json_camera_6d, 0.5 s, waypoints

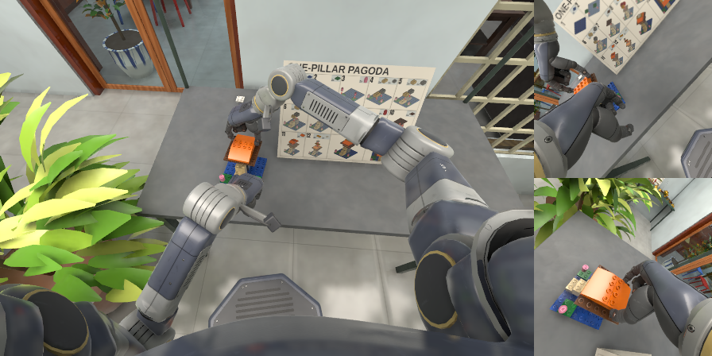R -70 -116 679, 0 51 86, -97 -20 12, 40, tips 15 8 124, 15 81 125, 6 45 63, -10 43 56, -22 42 51. L -37 69 606, 0 51 86, -38 80 -47, 21, tips 15 -22 125, 15 -72 126, 6 -43 74, -10 -40 66, -22 -39 59. Base. Camera 644, 0 -51 -86
{"right": {"position": [-0.070, -0.116, 0.679], "rotation": [-0.233, 0.835, -0.499, -0.972, -0.203, 0.115], "gripper": 0.040, "thumb": [0.015, 0.008, 0.124], "index": [0.015, 0.081, 0.125], "middle": [0.006, 0.045, 0.063], "ring": [-0.010, 0.043, 0.056], "little": [-0.022, 0.042, 0.051]}, "left": {"position": [-0.037, 0.069, 0.606], "rotation": [0.926, 0.325, -0.194, -0.378, 0.797, -0.471], "gripper": 0.021, "thumb": [0.015, -0.022, 0.125], "index": [0.015, -0.072, 0.126], "middle": [0.006, -0.043, 0.074], "ring": [-0.010, -0.040, 0.066], "little": [-0.022, -0.039, 0.059]}, "base": [0.000, 0.000, 0.000]}

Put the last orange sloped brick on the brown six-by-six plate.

{"right": {"position": [-0.070, -0.117, 0.675], "rotation": [-0.237, 0.837, -0.493, -0.971, -0.205, 0.119], "gripper": 0.045, "thumb": [0.015, 0.004, 0.124], "index": [0.015, 0.085, 0.125], "middle": [0.006, 0.045, 0.063], "ring": [-0.010, 0.043, 0.056], "little": [-0.021, 0.042, 0.051]}, "left": {"position": [-0.037, 0.070, 0.605], "rotation": [0.926, 0.325, -0.194, -0.378, 0.797, -0.471], "gripper": 0.022, "thumb": [0.015, -0.022, 0.125], "index": [0.015, -0.072, 0.126], "middle": [0.006, -0.043, 0.074], "ring": [-0.010, -0.040, 0.066], "little": [-0.021, -0.039, 0.060]}, "base": [0.000, 0.000, 0.000]}
